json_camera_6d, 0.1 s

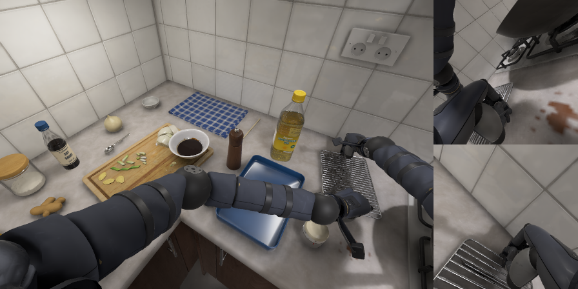R 494 33 801, 7 55 83, 30 -81 51, 0, tips 21 44 80, 17 47 124, 6 44 74, -10 40 66, -22 39 60. L 405 216 617, 32 53 79, -89 45 6, 0, tips 21 -45 80, 17 -48 125, 6 -43 74, -10 -40 67, -23 -39 60. Base. Head 18 45. Camera 601, 0 -71 -71
{"right": {"position": [0.494, 0.033, 0.801], "rotation": [-0.952, -0.212, 0.220, 0.298, -0.806, 0.511], "gripper": 0.000, "thumb": [0.021, 0.044, 0.080], "index": [0.017, 0.047, 0.124], "middle": [0.006, 0.044, 0.074], "ring": [-0.010, 0.040, 0.066], "little": [-0.022, 0.039, 0.060]}, "left": {"position": [0.405, 0.216, 0.617], "rotation": [0.320, 0.724, -0.611, -0.893, 0.447, 0.061], "gripper": 0.000, "thumb": [0.021, -0.045, 0.080], "index": [0.017, -0.048, 0.125], "middle": [0.006, -0.043, 0.074], "ring": [-0.010, -0.040, 0.067], "little": [-0.023, -0.039, 0.060]}, "base": [0.000, 0.000, 0.000], "head": [0.321, 0.785]}

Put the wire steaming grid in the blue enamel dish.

{"right": {"position": [0.494, 0.034, 0.801], "rotation": [-0.952, -0.213, 0.220, 0.298, -0.806, 0.511], "gripper": 0.000, "thumb": [0.021, 0.044, 0.080], "index": [0.017, 0.049, 0.124], "middle": [0.006, 0.044, 0.075], "ring": [-0.009, 0.040, 0.066], "little": [-0.022, 0.039, 0.060]}, "left": {"position": [0.405, 0.216, 0.617], "rotation": [0.320, 0.724, -0.611, -0.893, 0.447, 0.061], "gripper": 0.000, "thumb": [0.021, -0.044, 0.081], "index": [0.017, -0.048, 0.125], "middle": [0.006, -0.043, 0.074], "ring": [-0.010, -0.040, 0.066], "little": [-0.022, -0.038, 0.060]}, "base": [0.000, 0.000, 0.000], "head": [0.320, 0.785]}
